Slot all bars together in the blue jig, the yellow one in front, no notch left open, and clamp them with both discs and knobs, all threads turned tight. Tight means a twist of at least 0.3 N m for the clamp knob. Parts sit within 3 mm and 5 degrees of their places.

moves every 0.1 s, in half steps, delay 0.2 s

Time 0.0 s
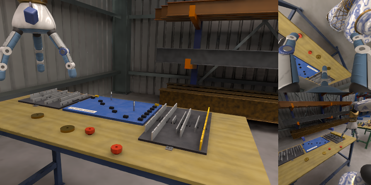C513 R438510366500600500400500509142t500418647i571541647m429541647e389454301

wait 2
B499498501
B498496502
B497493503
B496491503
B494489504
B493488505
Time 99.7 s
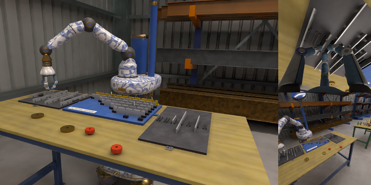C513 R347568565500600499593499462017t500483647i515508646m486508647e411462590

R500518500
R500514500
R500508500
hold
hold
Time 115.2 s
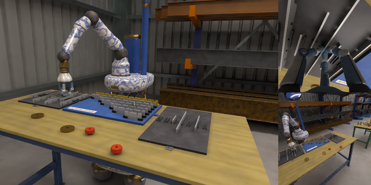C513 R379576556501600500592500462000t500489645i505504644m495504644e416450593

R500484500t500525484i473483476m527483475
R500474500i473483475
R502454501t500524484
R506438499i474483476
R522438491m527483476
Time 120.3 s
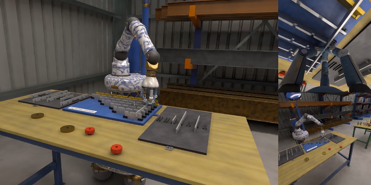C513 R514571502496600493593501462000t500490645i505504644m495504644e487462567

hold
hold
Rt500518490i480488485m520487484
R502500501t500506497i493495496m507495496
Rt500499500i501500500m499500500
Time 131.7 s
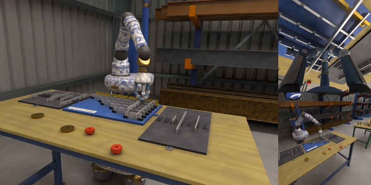C513 R504566507498600494592499462000t500490645i505504643m495505643e479454570

hold
hold
R500504500499500502500
R500510500500500503500
R500512500
R498512499
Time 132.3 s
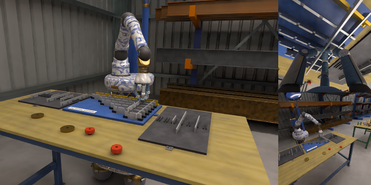C513 R504567507498600494592500462000t500490645i505504643m495505643e479455570

R498512499
R500510500
R499510502
R499508502
R500506500
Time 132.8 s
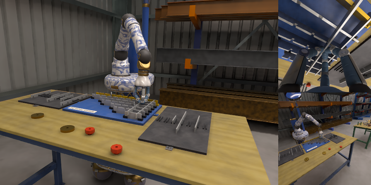C513 R504571506497600494592500462000t500490645i505504643m495505643e480457568

R500504500
R500502500
hold
hold
R502500501t500513492i486491489m515491489
Rt500501500i499500500m501500500
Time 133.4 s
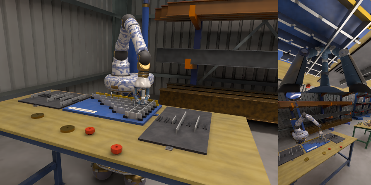C513 R504572506497600494592500462000t500490645i505504643m495504643e480458568

Rt500499500i501500500m499500500
Rt500499500i501501500m499501500
R501500498t500499499i502501500m499501499
R501498498t500499499i503502500m499501499
R500494500t500498499i504502500m499501499
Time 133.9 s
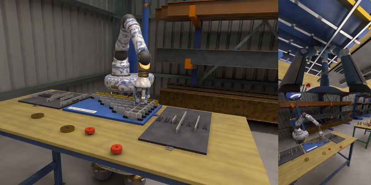C513 R504572506497600494592500462004t500487646i506505643m492506644e480458568

R500488500t500498499i504502500m499501500
R500482500
R499474502t500498501i503501502m497501502
R499458502i504501502m495502502
R497444500t500498501i504501502m495502502
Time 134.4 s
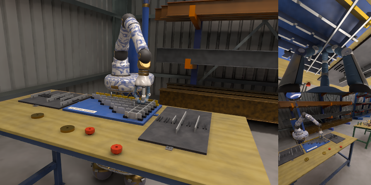C513 R505569506497600494592500462010t500485645i510507643m491507644e480457569

R485446506i503501502m496502502
R469458512m497501501
R442474521i502501501
R417486528503500500500
R398496536i501500500
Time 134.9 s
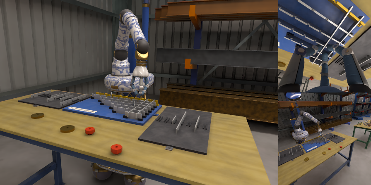C513 R497556509497600494592500462018t500483646i515509646m485509646e475448576

R384502541503500500500
R379506544504500498500
R378508543
R380508543503500500500
R380506543503500500500
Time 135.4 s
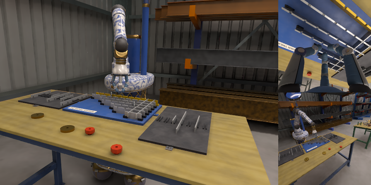C513 R466557519499600496592499462019t500483646i515509646m485509646e459441583

R378506543e454492521
R378508543503500500500e457496518
R380508543
R380506543503502500500
R380506543503502500500
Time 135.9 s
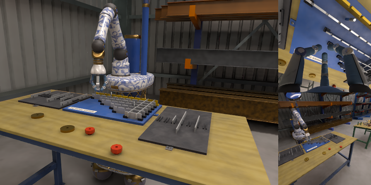C513 R433559531500600497593499462019t500483646i515509646m485509646e446439589

R383510542503500500500
R397518538
R413524530502500501500
R443532520
R469536512502500501500
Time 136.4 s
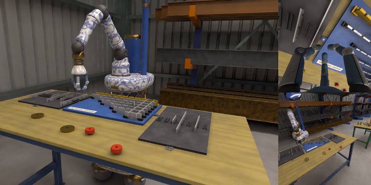C513 R404563541501600499592499462019t500483646i515509646m485509646e431442591

R486528505
R496518502
R500508500
R503504500
hold
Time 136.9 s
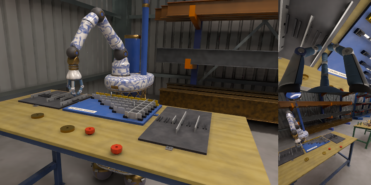C513 R399570542501600500592499462019t500483646i515509646m485509646e427446589

R500500500
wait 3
R500506500
R500512500
R500516500
R500518500
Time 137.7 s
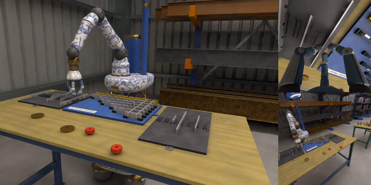C513 R399570542501600500592499462019t500483646i515509646m485509646e427446588

R502518501
R500514500
R500510500
R500506500
hold
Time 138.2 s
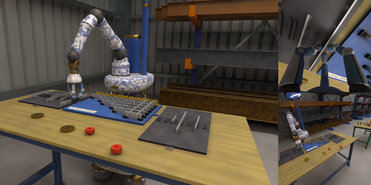C513 R400575542501600500592499462019t500483646i515509646m485509646e425449586

hold
R499500502t500502500i498499500m502499500
R499502502t500504500i496498500m504498500
hold
Rt500504500i496498500m504497500
Rt500504500i496497500m504497500
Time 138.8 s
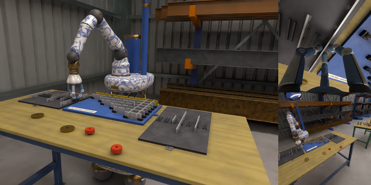C513 R399576542501600500592499462013t500486646i513508647m487508647e425449586

Rt500504500i496498500
Rt500507496i489494494m511494494
Rt500518489i477487482m523486482
Rt500524483i472483475m529483474
R500498500t500522486i478485481m522485480
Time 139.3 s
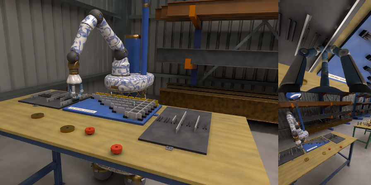C513 R399576542501600500592499462001t500489646i506505645m494505645e425449586

R500496500t500523485i475484478m526484477
R500492500t500524484i473483475m527483475
R500484500t500525483i472483474m528482474
R502472501
R500454500
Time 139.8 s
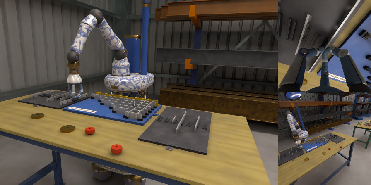C513 R399575542501600500592499462000t500490645i505504644m495504644e425448587

R503440500i473483475
R516442495m528483474
R534452488
R560466477
R586478469
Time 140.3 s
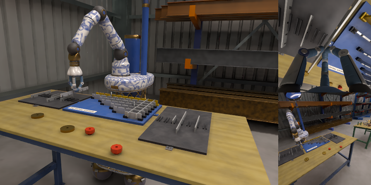C513 R402562542500600500592499462000t500490645i505505644m495504644e429443592

R606488462
R617494458
R622498457
R624498458
R622498457
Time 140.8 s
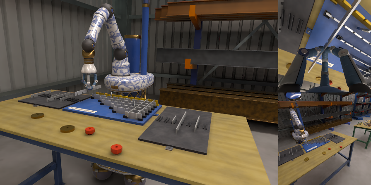C513 R432558531500600500592500462000t500490645i505505644m495505644e444439589

R622498457
R622498457m527483475e556512472
R622496457
R622498457
R618500459
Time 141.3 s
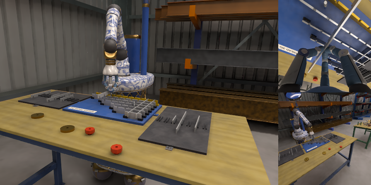C513 R466558520500600501592500462000t500490645i505505644m495504644e459442581

R606506462
R588514469
R561526478
R537532488498498499500
R514526495
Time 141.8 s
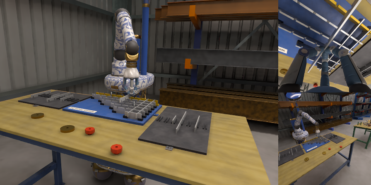C513 R491560512500600501592500462000t500490645i505505644m495505644e469448574

R503516500
R499508502
hold
hold
hold
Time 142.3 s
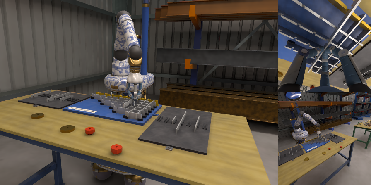C513 R494566511501600500593500462000t500490645i505505644m495505644e472452571

hold
R500500500
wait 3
R498502499
R498508499500498503500
R500512500
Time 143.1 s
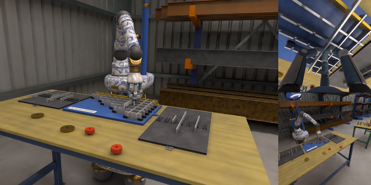C513 R494566511501600500593499462000t500490645i505505644m495505644e472452570

R502514501
R500512500
R500510500
R500510500
R500508500
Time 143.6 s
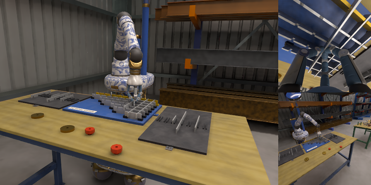C513 R494570510499600501593501463000t500490645i505505644m495505644e473454569

R500506500
R499504502
R499502502
hold
hold
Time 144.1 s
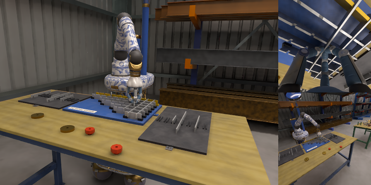C513 R494572510499600500593501463000t500490645i505505644m495505644e473455568

R501500498t500519488i479486482m522486482
R503498500t500507497i492495495m508495495
Rt500499500i500501500m499500500
Rt500499500i501501500m499501500
Rt500499499i501501499m499501499
R500496500t500499499i502501500m498501500
